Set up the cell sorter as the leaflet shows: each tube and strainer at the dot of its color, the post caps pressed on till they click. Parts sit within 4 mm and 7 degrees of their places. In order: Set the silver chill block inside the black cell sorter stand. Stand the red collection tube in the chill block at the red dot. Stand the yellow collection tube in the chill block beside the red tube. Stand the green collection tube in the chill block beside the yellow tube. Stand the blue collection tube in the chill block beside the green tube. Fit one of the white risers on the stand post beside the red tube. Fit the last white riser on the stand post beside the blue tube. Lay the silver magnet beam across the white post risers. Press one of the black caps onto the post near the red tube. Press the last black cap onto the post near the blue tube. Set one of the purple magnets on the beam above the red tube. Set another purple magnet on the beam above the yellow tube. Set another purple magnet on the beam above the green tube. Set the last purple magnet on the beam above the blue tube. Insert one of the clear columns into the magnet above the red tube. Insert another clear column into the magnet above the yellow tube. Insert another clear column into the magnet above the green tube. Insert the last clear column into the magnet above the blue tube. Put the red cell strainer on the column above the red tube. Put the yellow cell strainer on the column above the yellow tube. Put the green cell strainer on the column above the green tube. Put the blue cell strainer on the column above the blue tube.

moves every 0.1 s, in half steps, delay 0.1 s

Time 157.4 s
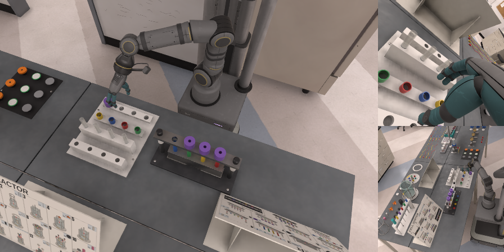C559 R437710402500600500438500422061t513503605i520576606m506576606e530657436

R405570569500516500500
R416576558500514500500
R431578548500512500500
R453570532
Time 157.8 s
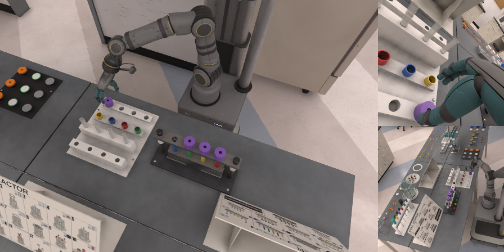C559 R422722413501600500431501428061t513503605i520576606m506576606e514657447

R473556518501506502500
R488534507
hold
hold
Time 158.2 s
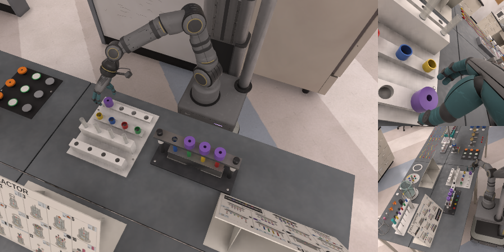C559 R417731417500600500429500430061t513503605i520576606m506576606e506659453

R499500498
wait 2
R499514498t500503500i500496500m500495500
R499526498
R499536498i500496500m500495500
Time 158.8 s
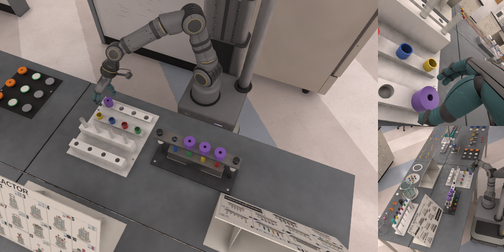C559 R417732417500600501429500430058t513504605i520574606m506574606e506659453

R499532498t500503500i500496500m500495500
R501522497i500496500m500495500
Rt500503500i500496500m500495500
Rt500503500i500496500m500495500
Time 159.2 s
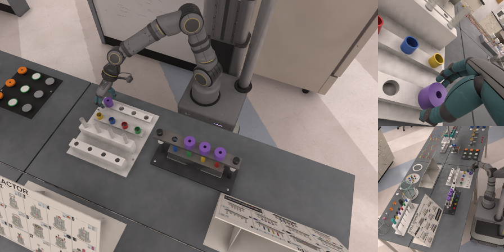C559 R417737416500600500429500430049t513507605i520569606m506568606e504660455

Ri500495500m500494500
Rt500503500i500495500m500494500
R500500500499500498500t500503500i500495500m500494500
Rt500504500i500495500m500494500
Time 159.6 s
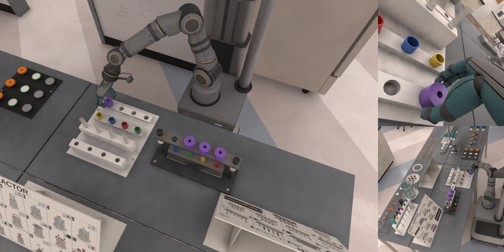C559 R417737416500600501429500430040t513510605i520564606m505561606e503660455

Rt500504500i500494500m500499500
Rt500505500i500494500
Rt500505500i500496500m500500499
Rt500504499i500498499m500495498
Rt501508499i500495499m500493498
Rt501508498i499495498
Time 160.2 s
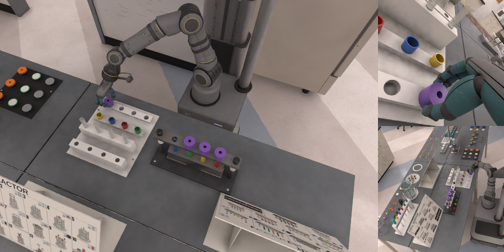C559 R417737416501600500429501430033t513514605i520559606m506559605e503660455

Rt501509499i499494499m500493499
R499486498
R499466498
R510440492501498502500
R526418479502496504500
